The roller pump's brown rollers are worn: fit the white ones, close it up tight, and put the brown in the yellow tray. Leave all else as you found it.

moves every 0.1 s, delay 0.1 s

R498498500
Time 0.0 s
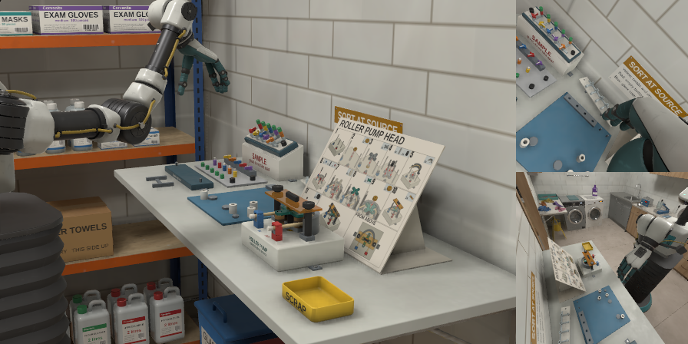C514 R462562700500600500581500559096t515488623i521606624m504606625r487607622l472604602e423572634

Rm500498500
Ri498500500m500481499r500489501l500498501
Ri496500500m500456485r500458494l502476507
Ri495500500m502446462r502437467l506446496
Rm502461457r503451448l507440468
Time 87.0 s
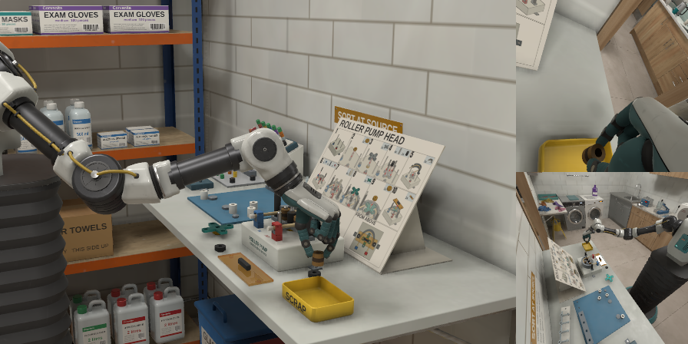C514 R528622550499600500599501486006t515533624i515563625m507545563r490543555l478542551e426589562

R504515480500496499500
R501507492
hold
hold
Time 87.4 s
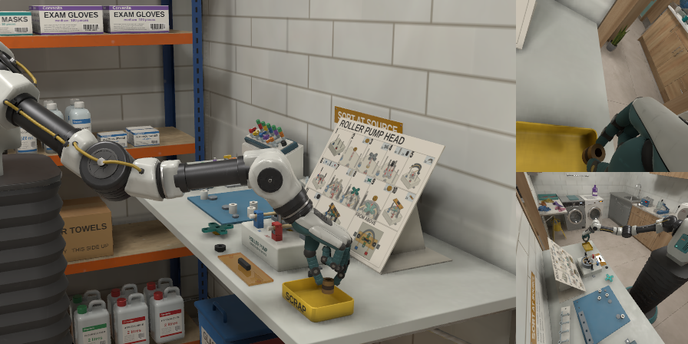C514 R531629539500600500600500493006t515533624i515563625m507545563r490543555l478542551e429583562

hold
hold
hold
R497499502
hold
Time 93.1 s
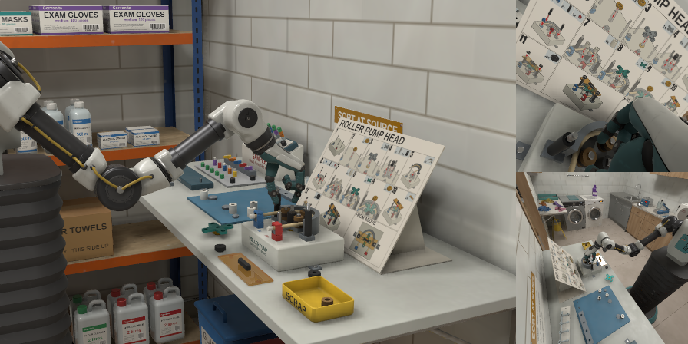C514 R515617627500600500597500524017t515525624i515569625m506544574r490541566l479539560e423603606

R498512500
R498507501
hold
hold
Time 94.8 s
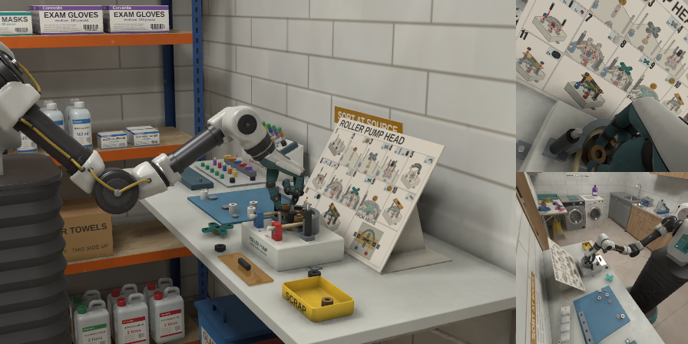C514 R516618627501600501597499524007t514531624i515562625m507544570r490540562l479540556e421605605

R497478486i502486495m500500497r500500497l500500498
R495481468
R495487449m500500497r500501497l500501498
R496492437
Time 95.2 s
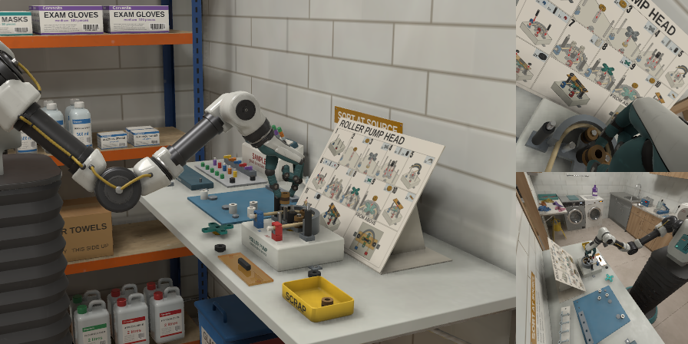C514 R515610618501600500597499524007t515531624i515561625m507544567r490540559l479540553e424602600

R499497431500501501500m500500497l500501498
R504501431
R509505434500501500500m500501498r499501499l500501499
R513509434
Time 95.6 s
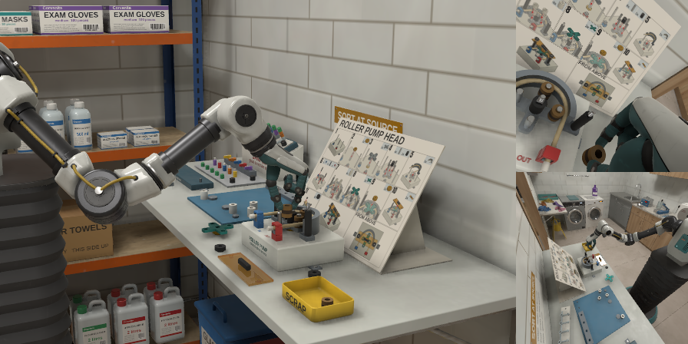C514 R515610589500600500597500523007t515531624i515561625m507545564r490541557l478541551e423599572

R517513435
R520516437500501500500
R520521442
R518525449500501499500
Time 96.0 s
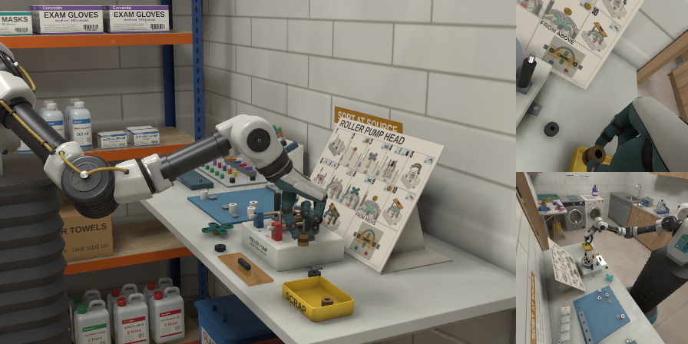C514 R523617562499600501597501522008t515531624i515561625m507546563r490542556l478542551e422589557

R514527458
R508523471
R503517484
R500508494
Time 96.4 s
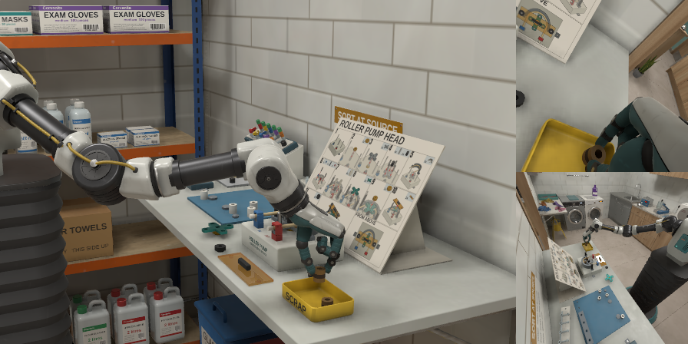C514 R528627546500600501598500522008t515531624i515561625m507546563r490542556l478542551e427584558

hold
hold
hold
hold
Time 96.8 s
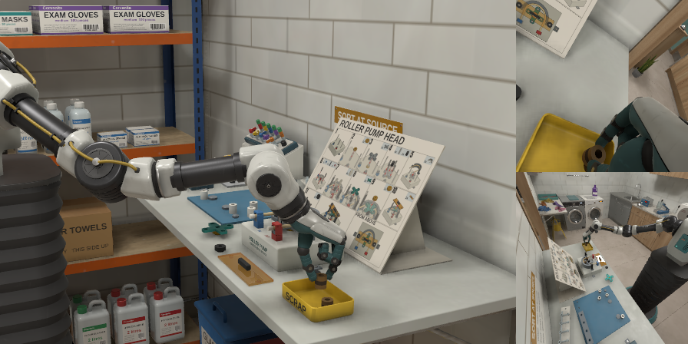C514 R528629545500600501598500522008t515531624i515561625m507546563r490542556l478542551e428583560

hold
R497498502
hold
hold
hold
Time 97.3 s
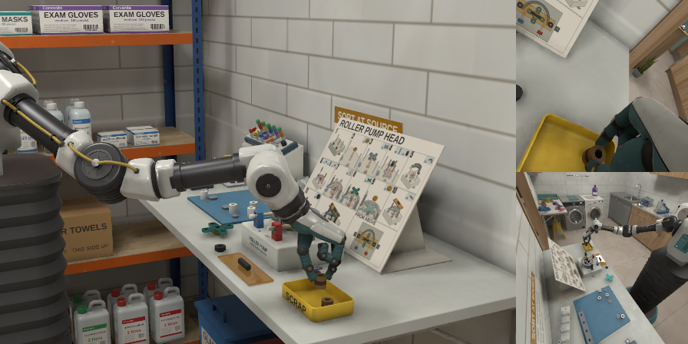C514 R528629545500600500598500522008t515531624i515561625m507546563r490542556l478542551e427584559

R498507501
R499517501
R499522502
R498519502
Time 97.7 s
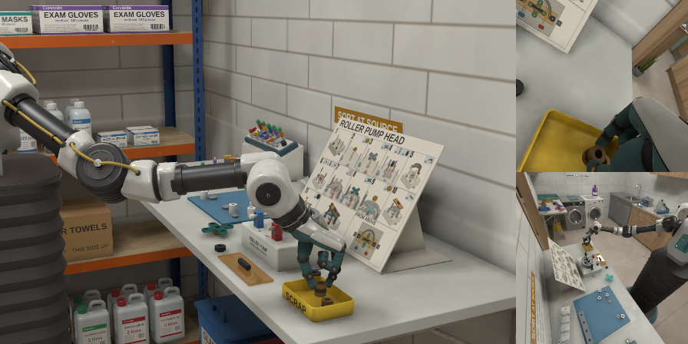C514 R528634545500600501598500522008t515531624i515561625m507546563r490542556l478542551e428584561

R497511501
hold
Rt503514496i502487496r500501500
hold
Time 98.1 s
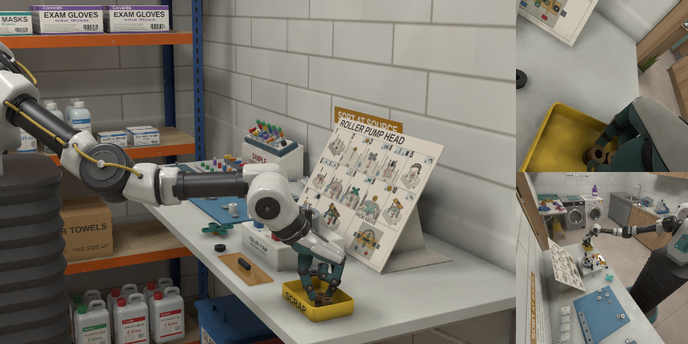C514 R528639545500600501598500522008t515531624i515561625m507546563r490542556l478542551e429584563

Rt502511497i501490497
Rt500504499i500496499
R498497501t499499500i500501500r500499500
Rt500497500i500503500
Rt500495500i500505500
hold
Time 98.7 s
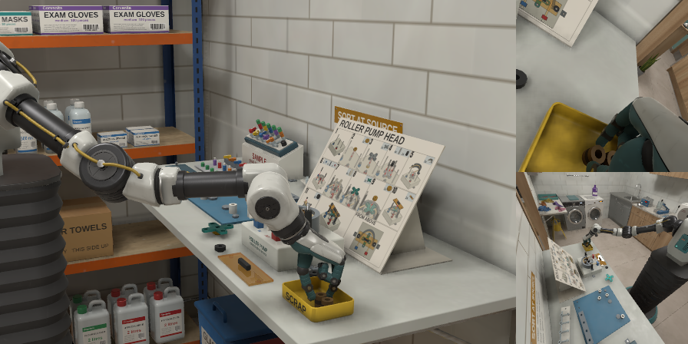C514 R528639545500600501598500522011t515529624i515563625m507546563r490542556l478542551e429584563

Rt500498500m500499503r500499502l500499502
Ri500502500m500498507r500499504l500499503
R498496501m500498507l501498506
R498488501m500498504r500499506
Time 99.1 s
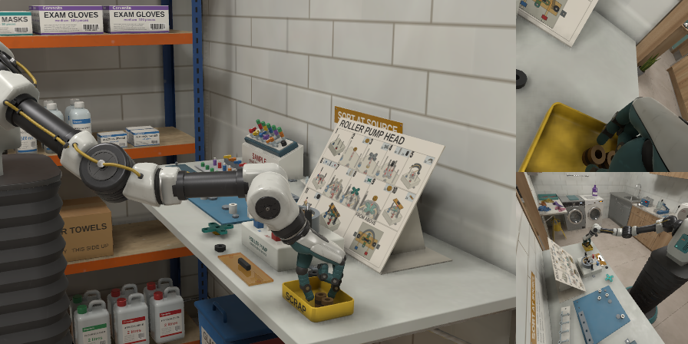C514 R528639545500600501598500522016t515526624i515568625m507544566r490541558l478541553e429584563

R497479502m500499503l500500503
R496472503499500500500r500500504l500500502
R496467508499499500500m499500502r500500502
R495462522498497499500m499501502r500500502
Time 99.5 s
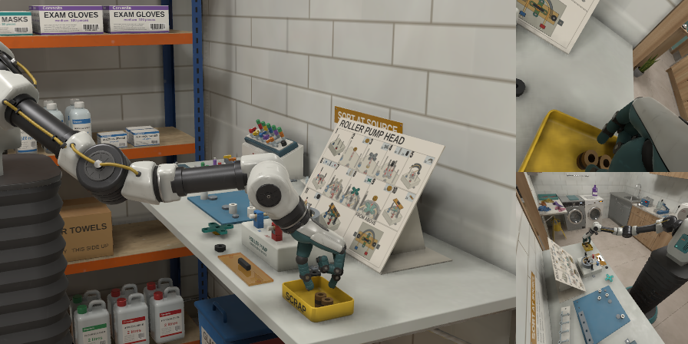C514 R528632546500600500598500522015t515526624i515569625m507542571r490540564l478540558e428584560

R494458538497494499500l501500501
R492458550496492499500m500501502
R492460557495490499500
R492465563495489498500
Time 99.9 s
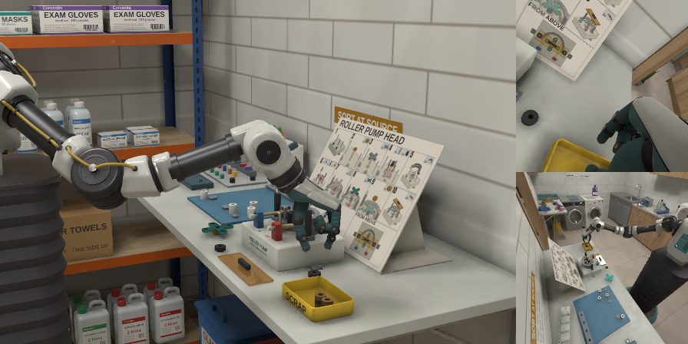C514 R527616559502600496596500529016t515526624i515569626m506543573r490540566l479539559e426586560

R492470565495489498500
R491480567495489498500
R491489567495489498500
R490503566495490498500
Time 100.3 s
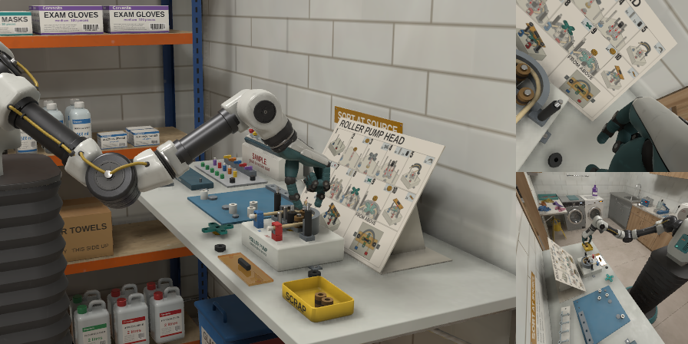C514 R525605585506599489590500543016t515526624i515569626m506543574r490540566l479539559e429591574

R491515560496491497500
R493524545497493498500
R495526529498496499500
R497518514499498499500
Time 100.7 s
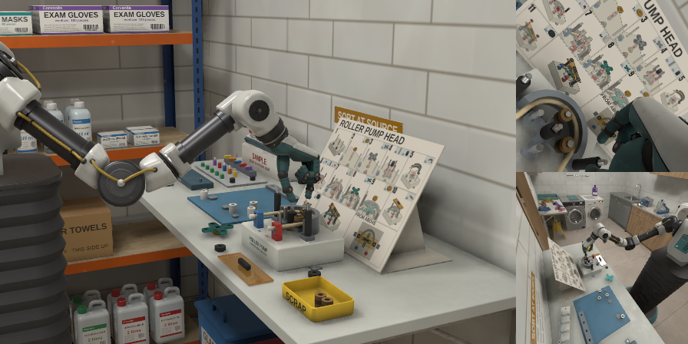C514 R522608608511598484584500554016t515526624i515569626m506543574r490540566l479539559e428598592

R498508506
R498501502
R498499501
hold
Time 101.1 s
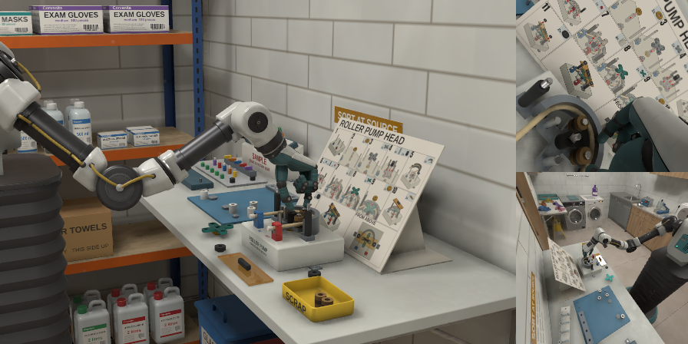C514 R522615613512598483583500556016t515526624i515569626m506543574r490540566l479539559e426600595

hold
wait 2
R499498499
hold
R499498500
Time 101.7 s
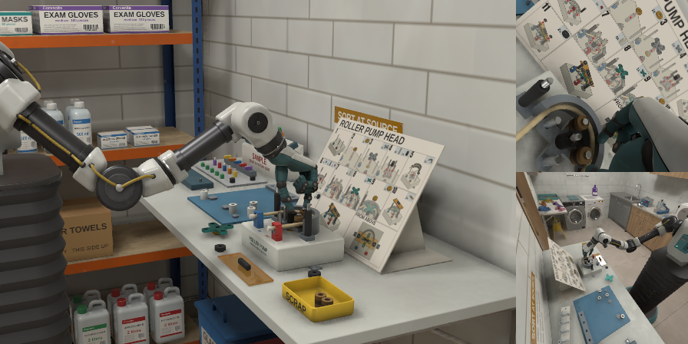C514 R522615613512598483583500556016t515526624i515569626m506543574r490540566l479539559e426600595

hold
hold
R498504501
R498511502
R498515501
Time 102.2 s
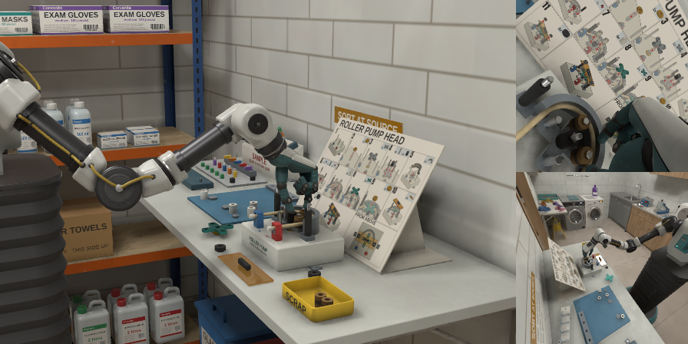C514 R522617613512598483583500556016t515526624i515569626m506543574r490540566l479539559e426601595

R499512501
R499507500
hold
hold
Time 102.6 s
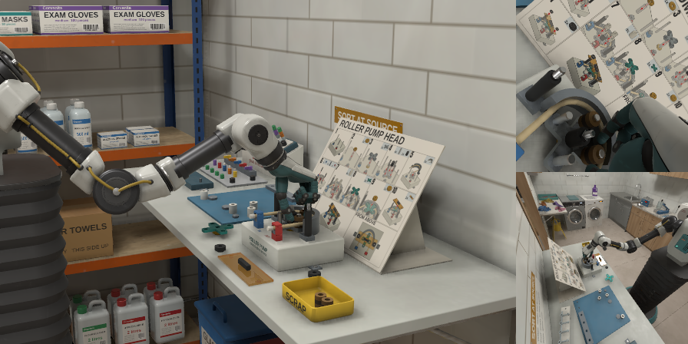C514 R522622613512598483583500556016t515526624i515569626m506543574r490540566l479539559e424602595

hold
Rt500505500i500495500
hold
Ri500495500
Rt500504500i500494500
Ri500494500
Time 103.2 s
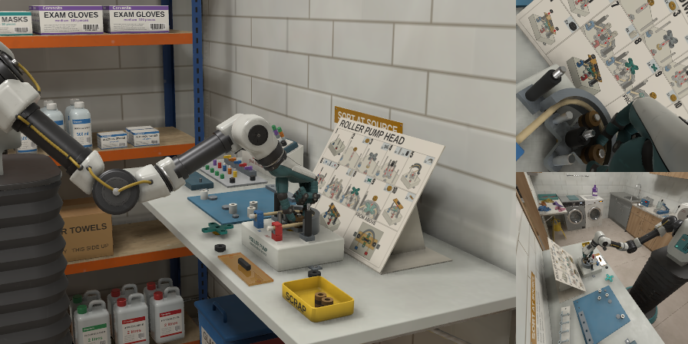C514 R522622613512598483583500556010t515530624i515565626m506543574r490540566l479539559e424602595

Rt500502499i500496498
Rt501508498i502492497m500500498r500501498l500500499
Rt501514495i502487495m500500497r500500497l500500497
R498493501t501515496m500500497r500500497
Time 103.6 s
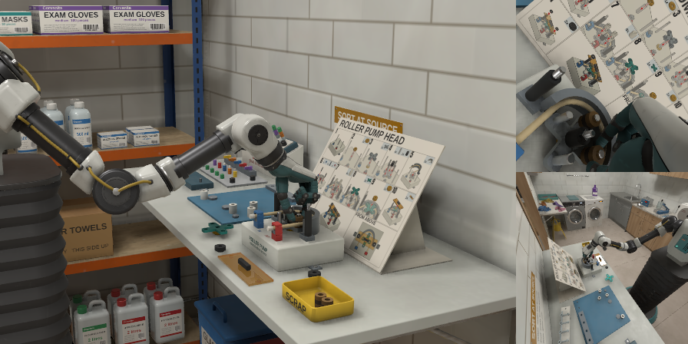C514 R522622613512598483583500556008t515530624i516562625m506544574r490540566l479540559e424602595

R498484501t501514496i502487496m500500497r500500497l501500498
R498475500m500500497r500500497l501501498
R498471497m500500497r500500497l501501498
R496470487i502486496m500500497r500500497l500500498
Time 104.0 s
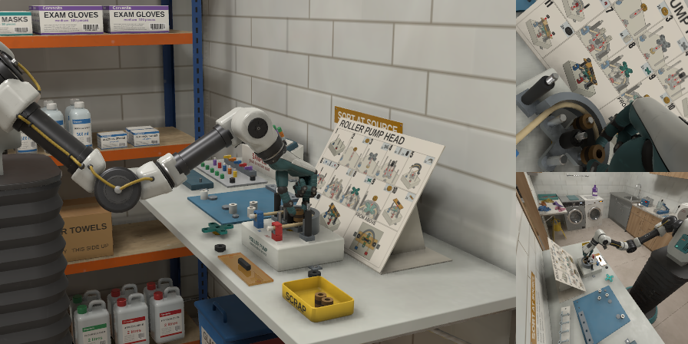C514 R522617613512598483583500556007t515531624i516562625m506544570r490540562l479540556e425601595

R491473471m500500497r500500497l500500498
R488481453500501500500
R488492441m500500497r500501498l500501498
R493501435500501501500
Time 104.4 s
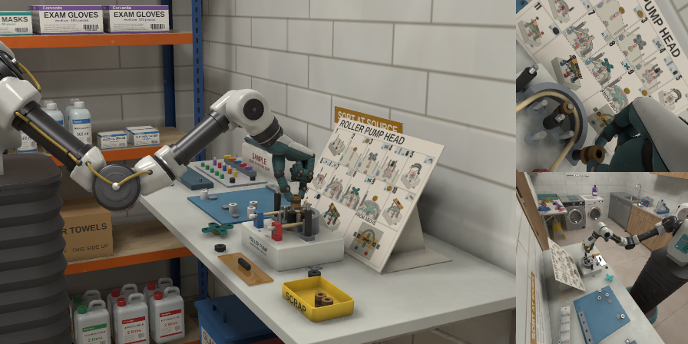C514 R519607602512598483583499556007t515531624i516562626m506544566r490540559l479540553e426598584

R501509435
R508516438500501500500m500501498r500501499l500501499
R513522441500501500500
R515527447500501500500
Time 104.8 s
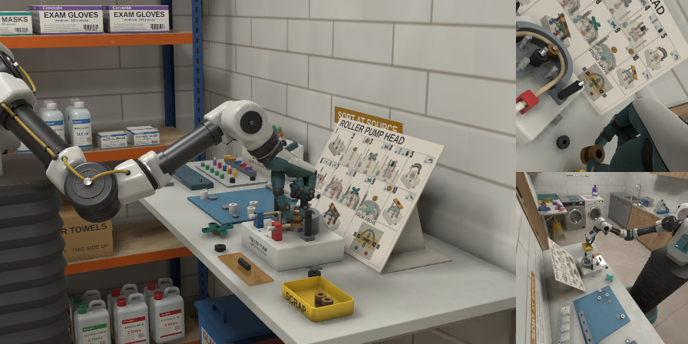C514 R519611574511598482584500555007t515531624i516562626m506544564r490541557l478541551e421592559

R514533452r499501499
R510532464500501499500
R505527476
R501516488
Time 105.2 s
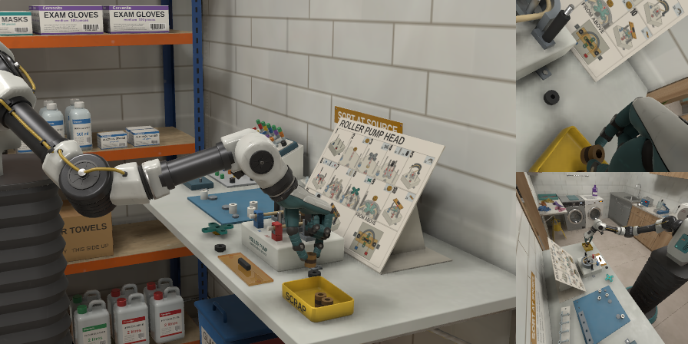C514 R524624554511598483584500554007t515531624i516562626m506545562r490542556l478542551e421588555

R499506497
hold
hold
hold
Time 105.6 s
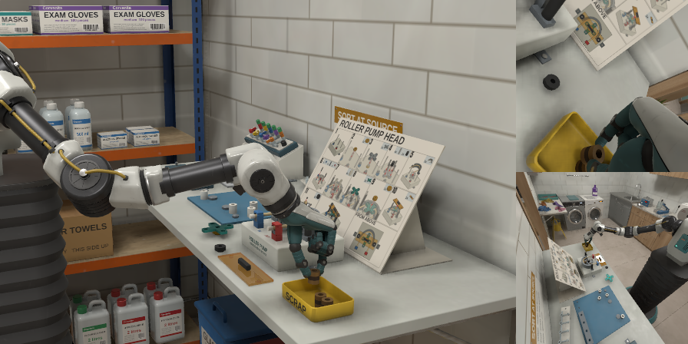C514 R525629551511598483584500554007t515531624i516562626m506545562r490542556l478542551e422588555

hold
R499508501
R500517501
R499522501
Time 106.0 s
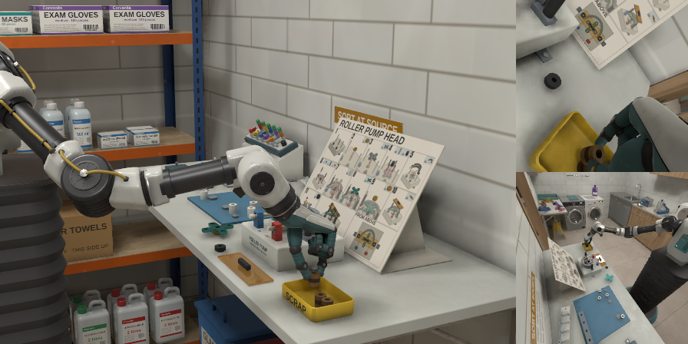C514 R525632551511598483584500554007t515531624i516562626m506545562r490542556l478542551e422589556

R499519500
R498512501
hold
hold
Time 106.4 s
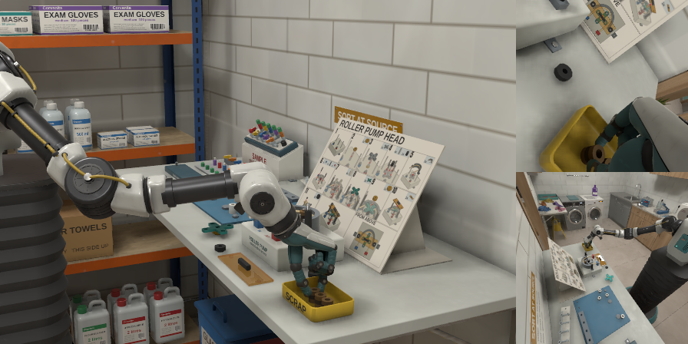C514 R526639551511598483584500554007t515531624i516562626m506545562r490542556l478542551e422591559

Rt501510497i501490497r500501500
Rt500503499i500496499
Rt500499500i500501500r500499500
Rt500497500i500503500r500499500
Rt500495500i500505500
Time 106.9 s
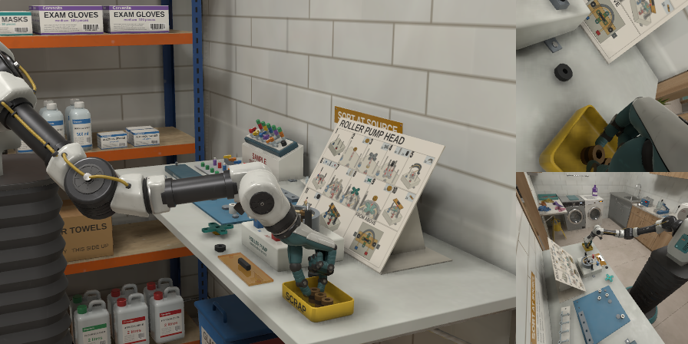C514 R526639551511598483584500554009t515530624i516563626m506545562r490542556l478542551e422591559

Rt500495500i500506500m500499505r500500503l501498502
Rt500497500i500504500m500499506r500499504l500499503
Rm500500507r500499507l501498506
R498496500m500500506l500499503
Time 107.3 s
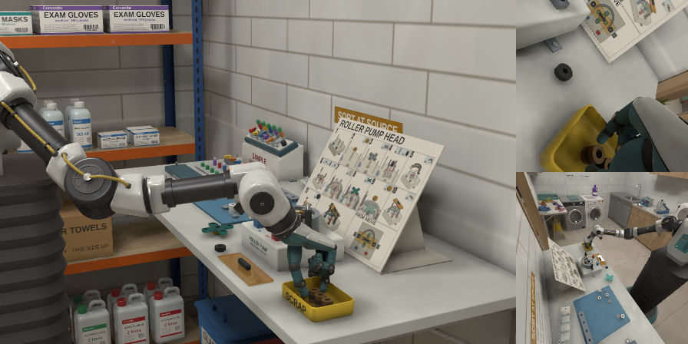C514 R526639551511598483584500554017t515525624i516569626m506544567r490541559l478541553e422591559

R498488501m500500505r500500504
R498480501r500500502l500500502
R498473503500502500500m500500502r500500502
R498470508501505500500
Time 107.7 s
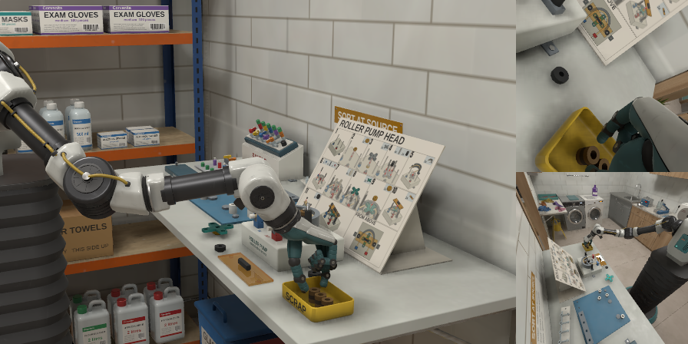C514 R526635551511598482584500554017t515525624i516569626m506544573r490541564l478540557e422590558

R499465520501511501500l500500502
R499461533502519501500
R499460547503527501500
R499463552504532502500
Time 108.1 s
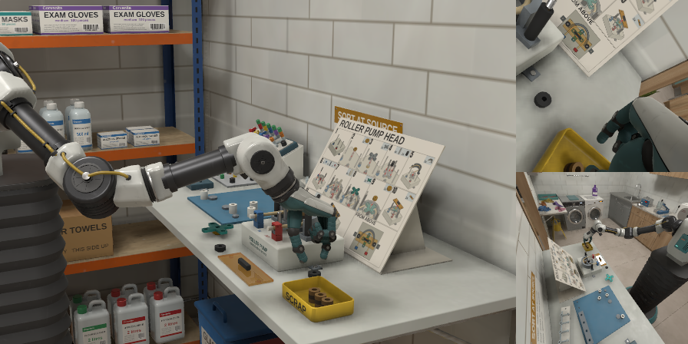C514 R526621558508598483592500539017t515525624i516569626m507544574r490541566l478540559e422591559

R500467555505534501500
R500471555505536500500
R499477554505536500500
R498481555504536500500
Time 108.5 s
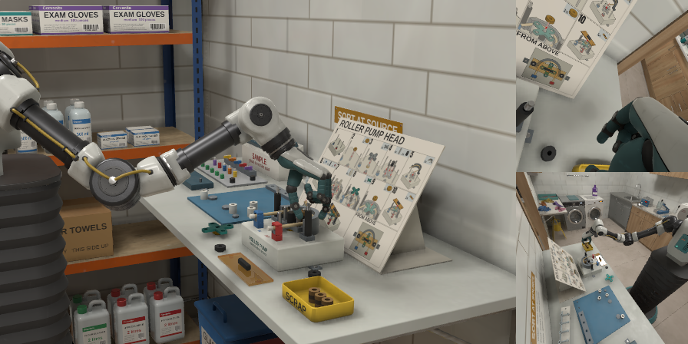C514 R526608580500599489600499492017t515525624i516569626m507544574r490541566l478540560e429594582

R497488557504535499500
R497495561504535498500
R497508560503533498500
R498518556502530498500
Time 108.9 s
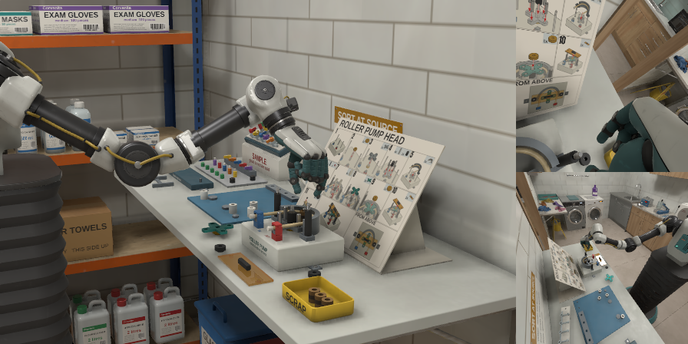C514 R526604604498600497583500444017t515525624i516569626m507544574r490541566l478540560e434589609

R498524541501521498500
R498523527501514498500
R497516513501508499500
R498506506501503499500
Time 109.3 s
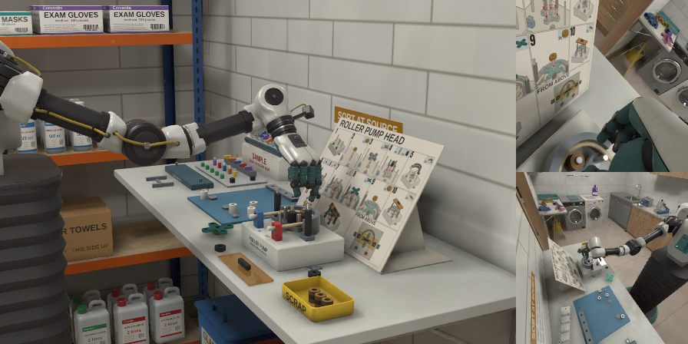C514 R526613622499600499560500420017t515525624i516569626m507544574r490541566l478540560e434581624

hold
hold
hold
R499505500
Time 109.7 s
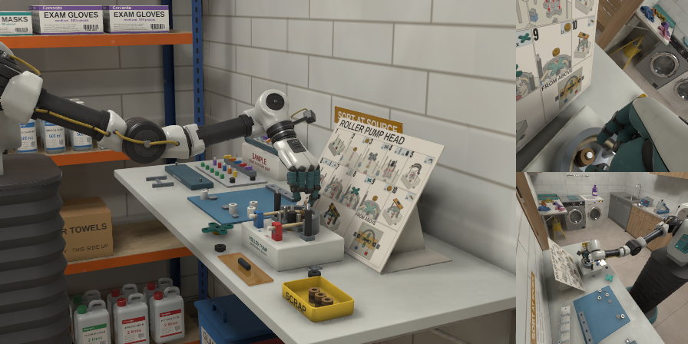C514 R526615623500600500558500418017t515525624i516569626m507544574r490541566l478540560e434581625

R499512500
R498515499
R498512500
R498506500
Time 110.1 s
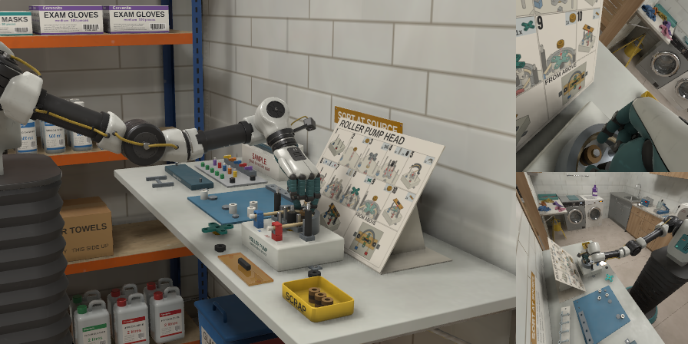C514 R526620623500600500558500418017t515525624i516569626m507544574r490541566l478540560e433582625

hold
Ri499500500
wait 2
R499498501
hold
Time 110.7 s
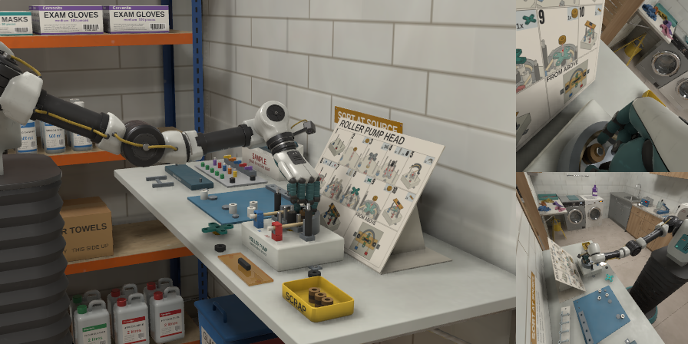C514 R526622623500600500558500418017t515525624i515569626m507544574r490541566l478540560e433583625

R499498501
hold
hold
Rt500504500i501494500
hold
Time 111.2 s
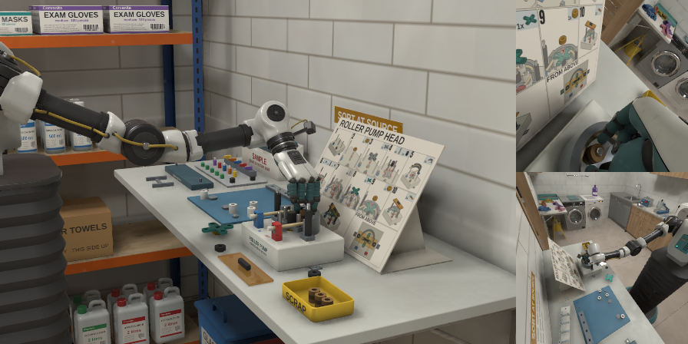C514 R526622623500600500558500418017t515525624i515569626m507544574r490541566l478540560e433582625

Rt500504500i500494500
Rt500504500i500494500
Ri500496500
Rt500501500i501496499
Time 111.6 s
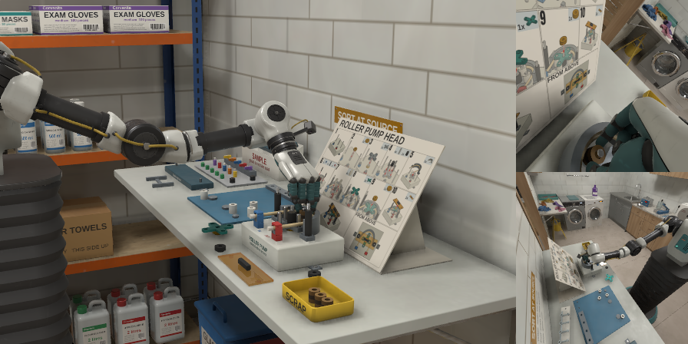C514 R526622623500600500558500418010t515529624i515563626m507544574r490541566l478540560e433582625

Rt500507498i501491497m500500498r500500499l501500499
Rt501512496i502486495m500500497r500500497l501500497
R498494500t501514496i502486495m500500497
R498485500t501515496i502486495m500500497r500500497l501500497
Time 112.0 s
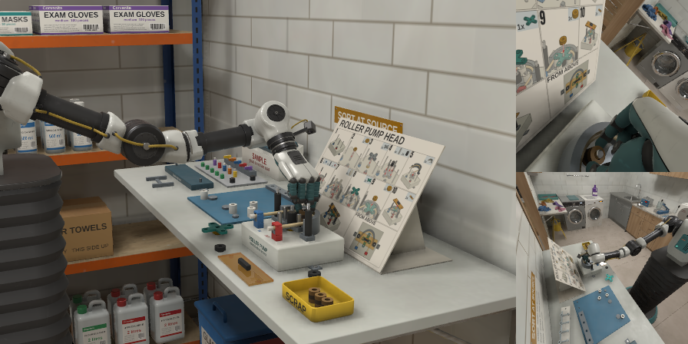C514 R526622623500600500558500418008t515529624i515560625m507544572r490540565l479540558e433582625

R498477500m500500497r500500497
R498472499500499500500m500500497l501500498
R495471491500497500500m500500497r500500497l500500498
R490472478500493500500
